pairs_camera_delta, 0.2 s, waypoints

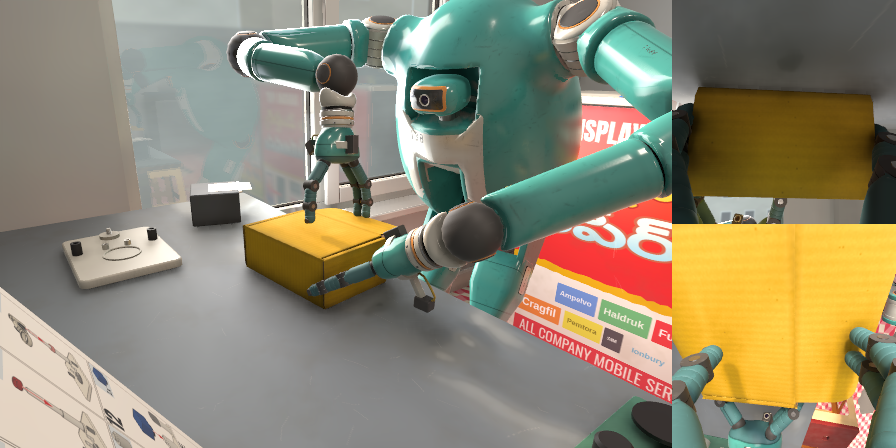R 2 -22 813, 0 99 12, 72 -9 69, 110, tips 0 -64 146, 12 64 146, -12 63 147. L 28 81 727, -59 30 75, -73 22 -65, 126, tips 0 79 142, 12 -78 144, -12 -82 141. Base. Camera 344, 0 -95 -32

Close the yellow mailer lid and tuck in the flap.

R: position x=+3 y=+14 z=+0 rotation rx=+0.8 ry=-0.5 rz=+4.6 grip=-1 thumb thumb_x=+0 thumb_y=-1 thumb_z=+0 index index_x=+0 index_y=+0 index_z=+0 middle middle_x=+0 middle_y=+0 middle_z=+0 | L: position x=+0 y=+0 z=+1 rotation rx=-0.1 ry=+0.0 rz=+0.0 thumb thumb_x=+0 thumb_y=-11 thumb_z=+4 index index_x=+0 index_y=+8 index_z=+3 middle middle_x=+0 middle_y=+8 middle_z=+4 | base forward=+0 left=+0 turn_left=+0.0
